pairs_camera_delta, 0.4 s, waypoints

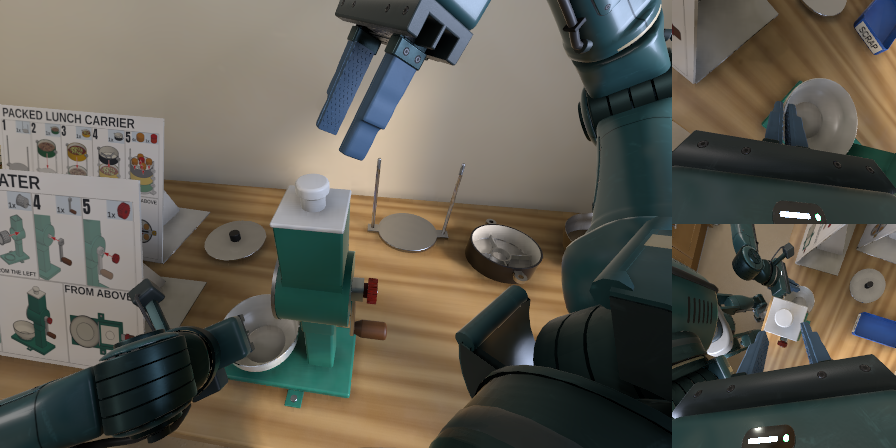R 6 -80 250, -43 79 42, -37 -59 72, 46. L -167 174 437, -8 24 97, 91 -37 17, 5. Base. Head -36 39. Camera 472, 0 -78 -63

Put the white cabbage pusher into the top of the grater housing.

R: position x=+0 y=+0 z=+1 | L: grip=+21 | base forward=+0 left=+0 turn_left=+0.0
